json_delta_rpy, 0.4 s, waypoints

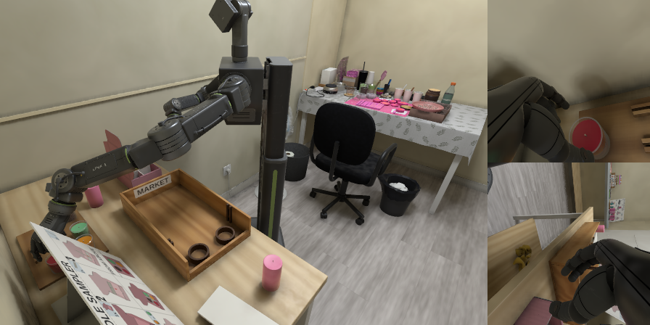R 363 1 117, 39 52 -76, -80 60 -1, 34, tips 13 16 104, 20 62 105, 6 63 105, -8 34 55, -18 33 50. L 588 589 94, 13 -4 -99, -33 -95 0, 41, tips 13 -3 105, 12 -76 105, 5 -37 63, -8 -34 55, -18 -33 50. Base. Camera 69 1118 682, -3 -86 -51, -100 3 1

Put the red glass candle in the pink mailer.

{"right": {"position": {"x": 0.6, "y": -0.2, "z": -0.2}, "thumb": {"thumb_x": 0.2, "thumb_y": -0.3, "thumb_z": -0.1}, "index": {"index_x": 0.0, "index_y": 0.5, "index_z": 0.1}, "middle": {"middle_x": 0.0, "middle_y": 0.1, "middle_z": 0.0}, "ring": {"ring_x": -0.1, "ring_y": 0.0, "ring_z": -0.3}, "little": {"little_x": -0.3, "little_y": 0.5, "little_z": -0.5}}, "left": {"position": {"x": 0.7, "y": 0.3, "z": -34.7}, "rotation": {"roll": 0.0, "pitch": 0.1, "yaw": 0.5}, "index": {"index_x": 0.0, "index_y": -0.2, "index_z": 0.0}, "middle": {"middle_x": 0.0, "middle_y": 0.0, "middle_z": -0.1}, "ring": {"ring_x": 0.0, "ring_y": -0.1, "ring_z": 0.4}, "little": {"little_x": 0.2, "little_y": 0.0, "little_z": 0.4}}}
